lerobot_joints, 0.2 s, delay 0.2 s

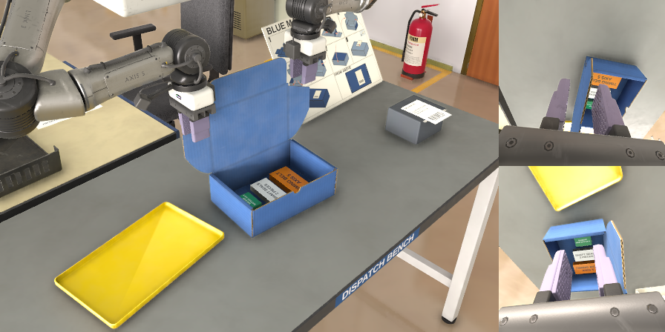R joints 56 43 -83 133 58 -94 -1, 337 -142 1062, 5 1 -100, -100 3 -5, 30. L joints 37 53 -65 141 57 -100 -13, 289 206 1062, -2 0 -100, 100 -2 -2, 30. Torso joints 530. Base. Camera 1162 -639 1648, -65 50 -58, 62 78 -2
{"right_j1.pos": 55.9, "right_j2.pos": 43.1, "right_j3.pos": -83.2, "right_j4.pos": 133.2, "right_j5.pos": 57.5, "right_j6.pos": -93.6, "right_j7.pos": -0.9, "right_grip.pos": 32, "left_j1.pos": 36.8, "left_j2.pos": 53.0, "left_j3.pos": -64.7, "left_j4.pos": 140.9, "left_j5.pos": 56.9, "left_j6.pos": -100.3, "left_j7.pos": -13.3, "left_grip.pos": 32, "t1.pos": 529.6, "forward.pos": 0.0, "left.pos": 0.0, "turn_left.pos": 0.0}

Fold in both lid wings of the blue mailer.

{"right_j1.pos": 53.9, "right_j2.pos": 41.8, "right_j3.pos": -86.4, "right_j4.pos": 140.4, "right_j5.pos": 53.9, "right_j6.pos": -97.1, "right_j7.pos": 7.7, "right_grip.pos": 32, "left_j1.pos": 36.7, "left_j2.pos": 53.0, "left_j3.pos": -64.7, "left_j4.pos": 140.8, "left_j5.pos": 56.8, "left_j6.pos": -100.3, "left_j7.pos": -13.3, "left_grip.pos": 32, "t1.pos": 530.2, "forward.pos": -0.2, "left.pos": 0.0, "turn_left.pos": 0.0}
